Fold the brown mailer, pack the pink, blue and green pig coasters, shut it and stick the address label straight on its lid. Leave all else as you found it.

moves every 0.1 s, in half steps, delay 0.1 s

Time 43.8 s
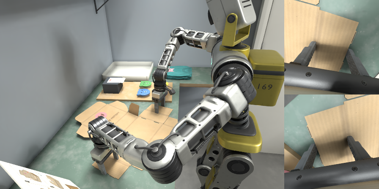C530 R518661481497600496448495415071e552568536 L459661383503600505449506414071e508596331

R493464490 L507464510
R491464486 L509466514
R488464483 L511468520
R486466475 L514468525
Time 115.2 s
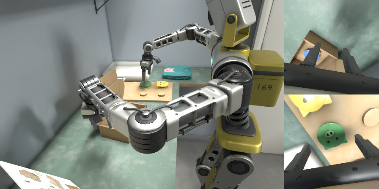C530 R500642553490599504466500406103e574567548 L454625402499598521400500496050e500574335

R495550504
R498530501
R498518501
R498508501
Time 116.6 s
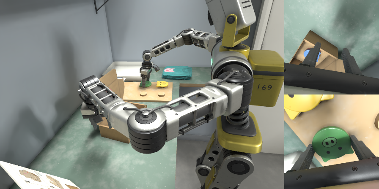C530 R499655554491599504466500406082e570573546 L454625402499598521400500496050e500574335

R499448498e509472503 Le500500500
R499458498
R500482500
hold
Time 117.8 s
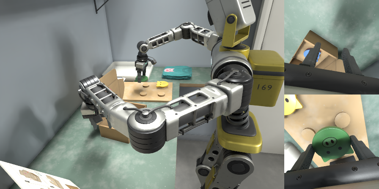C530 R492635531491599505467501406082e567563544 L453625402499598521400500496050e500574335

R473500395e450494468
R472500393498496501500e446494463
R475500395
R475500395
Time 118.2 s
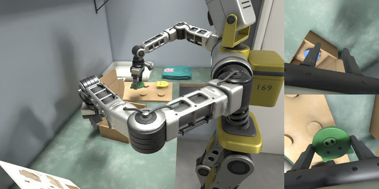C530 R486635509491599504469501405082e556561537 L453625402499598521400500496050e500574335

R475502395500498500500
R473500395500496500500e443498441
R475500395e446496436
R475498395501498502500e449502432
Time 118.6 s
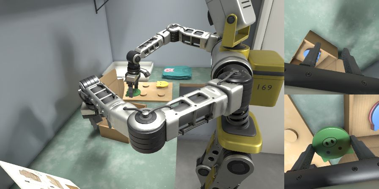C530 R480635487491599504471501404082e543561526 L453625402499598521400500496050e500574335

R475500395498496501500e452508429
R473500395498496501500e457504424
R473500395
R475500395501498502500
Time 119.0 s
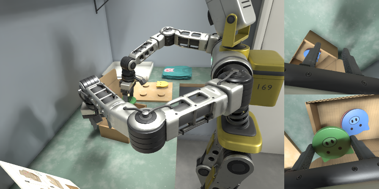C530 R474635464491599503473501404082e533562511 L453625402499598521400500496050e500574335

R477500402
R487498439500498500500
R495498478
hold
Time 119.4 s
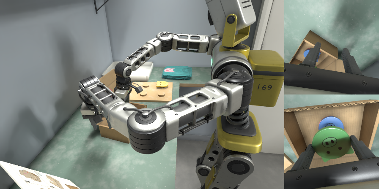C530 R470635448491599504474501404082e526565495 L453625402499598521400500496050e500574335

hold
hold
hold
R501528502
R501558502
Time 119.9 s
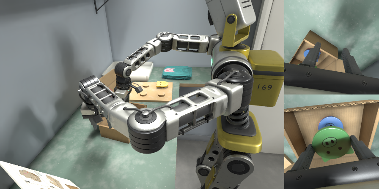C530 R470635448490599503474501403082e526565495 L453625402499598521400500496050e500574335

R501572502e497534490
R501566502
R502556499
R500544500
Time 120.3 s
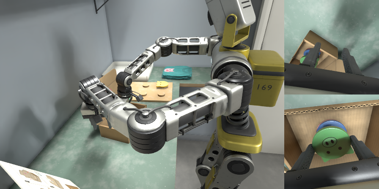C530 R470649448491600503474501404082e526572493 L453625402499598521400500496050e500574335

R500528500
R500516500
hold
R501504502500500500518
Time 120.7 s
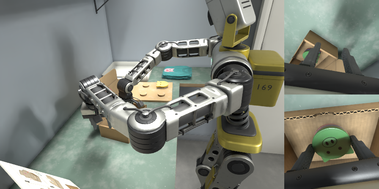C530 R470655448490599503474501403082e526576492 L454625402499598521400500496050e500574335

hold
hold
R500500500
hold
hold
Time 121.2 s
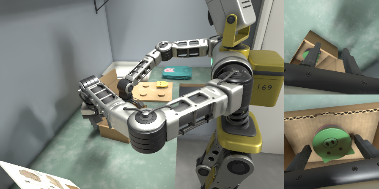C530 R470656448490599503474501403100e526576492 L454625402499598521400500496050e500574335

R503454497 L498486507500508500500
R510408497500500500496e502440518 L494474514501516502500e498496507
R512386505501494502500e507426529 L493466519501518502500
R515394514500484500489e514434536 L495470516498518501500
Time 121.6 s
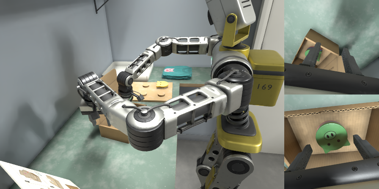C530 R472643448490599503474500403096e526570494 L453621404500598521400499504050e499573336

R518404530500468500500 L493468517500518500500
R519414546499456503488 L493468517501518502500
R523426558499450504500 L495468518501518502500
R522434562499446504488 L493468517501518502500
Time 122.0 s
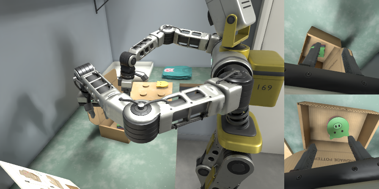C530 R475623455487599500499500400074e531558505 L451615408502598521401498517050e497572341

R522436560499446503500 L491468518501518502500
R521438558499446503491e544474559 L491470518499518503500
R517442560501444504500 L487472519499518503500
R507450561501444504500 L483474518501516502500
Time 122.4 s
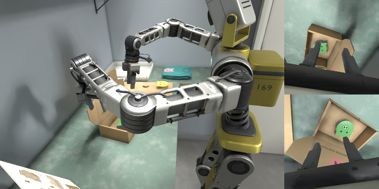C530 R480610468485599494539500408053e540553519 L450608412504598520405497530050e495569346

R491464562499446503500 L477480520501512502500
R476478562499446503500 L473488519500510500500
R465490562499444504500 L470496518500506500500
R458496560499446504497 L467502515
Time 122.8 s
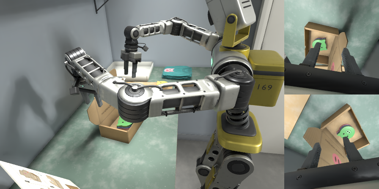C530 R478603481486598488572501430053e546553527 L445604416505598520408497539050e492566354

R458510553501450504500 L466506513
R462522544501454504500 L469508514
R477520526501472504500 L480504509
R492508509501490502500
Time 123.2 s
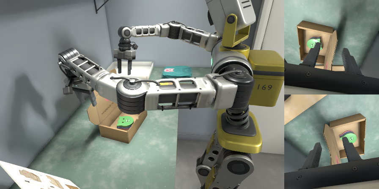C530 R470605492489598483591503459050e544558526 L438605419505598520408497539050e491566362

hold
L502500499500502500500
hold
L501502502500500500500
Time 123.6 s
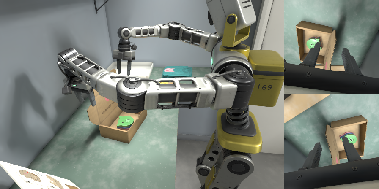C530 R469606492489598483592503461050e543559526 L438605419505598520408497540050e491566364

L500500500
hold
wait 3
L500498500
hold
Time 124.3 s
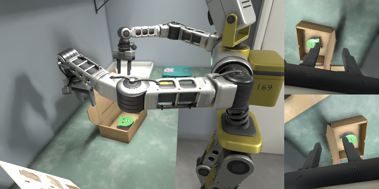C530 R469606492489598483592504460050e543559526 L438605419505598520408497539050e491566364

L501498502
hold
hold
hold
R492532496497498499491e494508494 L500534506499500498490e497508503
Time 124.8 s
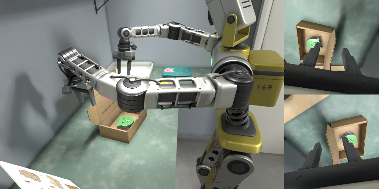C530 R469606492489598483592504460050e543559526 L438605419505598520408497539050e491566364

R487564494497496497481 L500568515499500496480
R486582494498494494500 L497586518499500496500
R486574494499494496485 L499578515499500496485
R492546494 L501546508
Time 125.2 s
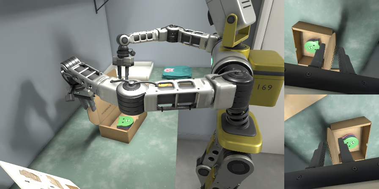C530 R467616491492598481593501463031e541563524 L438616421507598520408499539030e490570366

R497516499498500501485 L501516504500500500485
hold
R502498499500504500500 L502500499500496500500
R509498495500526500500 L508500498500474500500
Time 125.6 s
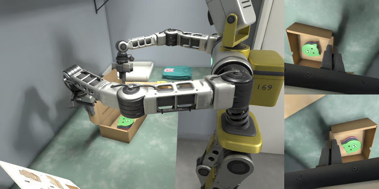C530 R466622491492598481593500464002e539567522 L438622423508598520408500539002e490573367

R518498490500550500500 L518500496500450500500
R521498487501562502500e523484526 L524500496501438502500
R518498484500564500500e518480517 L525500498501436502500
R515498482498564501500e509478508 L523500501500438500500
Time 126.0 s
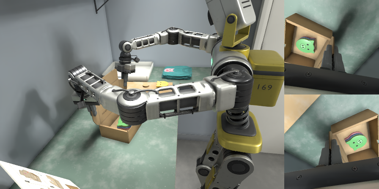C530 R469622489486598484578501438002e543565527 L441622422501598521401499510002e491574359

R515500481498564501500 L522500503500438500500e505492475
R512498479498564501500 L523500505500436500500
R510498478498564501500 L521500508500436500500
R507500477498564501500 L520500510502436499500
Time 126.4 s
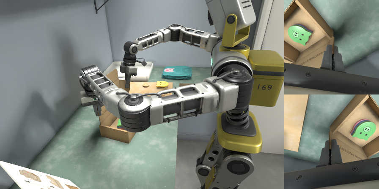C530 R472623486479597492542501409002e545561528 L446622422490597521406498465002e493573352

R505500475498566501500 L519502513502436499500
R503500476498566501500 L517500513502436499500
R499498477498564501500e480486471 L516500516502438499500e497492518
R497498478498564501500e479484467 L512500517502438499500e497490524
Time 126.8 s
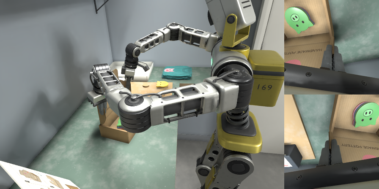C530 R473623481476597502495501400002e542559524 L450623425482597515432499426002e493573352

R497500478499560504500e479486467 L512502517503440503500
R507506483506538517500 L516508505509462516500
R519514488512512530500 L521516493514488529500
R527518491515500535500 L525520488514500536500
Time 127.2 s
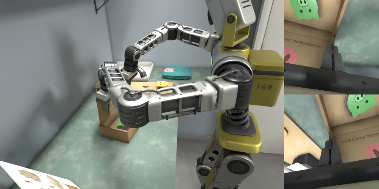C530 R473623476473596512457500410002e539556519 L453623428473596511465500406002e492573354

R527520491515498535500 L525522488514502536500
R525522492515498535500 L524524488514502536500
R523524493515500535500 L522526489514500536500
R521526493515500535500 L518528490514500537500
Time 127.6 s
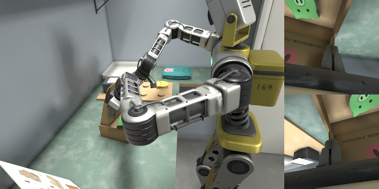C530 R478628474449583522459499409002e540556521 L458628426449583521463501407002e496577343

R517524494515500533500e480522477 L516526491513502534500
R509514495509500520500 L508516493507500521500
R504504499502500508500 L501506497502500508500
R500500500
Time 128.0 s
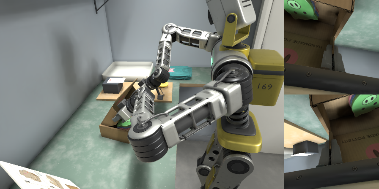C530 R482632473432567529460499408002e537560517 L462632424432567529462501408002e500584337

hold
R498498501498500501518
hold
hold
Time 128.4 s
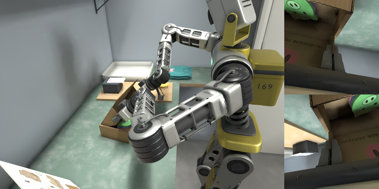C530 R482632473432567529460499408017e537560517 L462632424432567529462501408002e500584337

hold
R506496498
R534472493
R562448497500500500509
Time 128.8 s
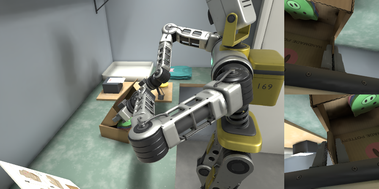C530 R483631473432567529460498408020e537560518 L462632424432567529462501408002e500584337

R565456534493500498500e549464554
R551478566483500493510e584474591
R530494553462498485500e604492601
R511496520443494480500e603506586
